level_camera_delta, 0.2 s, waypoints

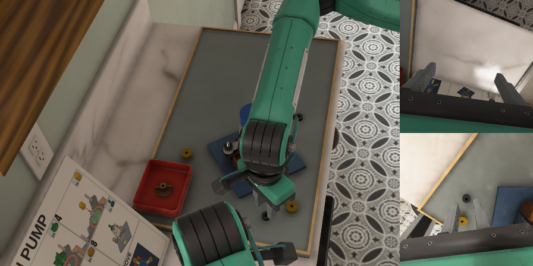R 37 922 533, 1 100 0, -60 1 80, 26. L -46 770 286, 0 100 0, -11 0 -99, 110. Base. Camera 980, -8 78 62, 99 10 0

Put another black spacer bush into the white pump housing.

R500521500500500500500 L500500500500500500500 B500500500
